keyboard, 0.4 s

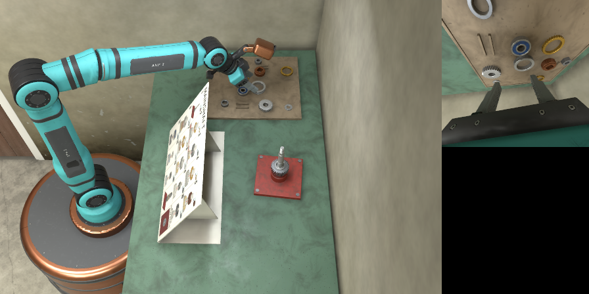R 62 1311 1154, 59 80 13, -22 0 97, 62. Base. Camera 1399, -3 83 56, 100 4 0

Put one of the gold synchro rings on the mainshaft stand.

> a20 f14 w54 q12
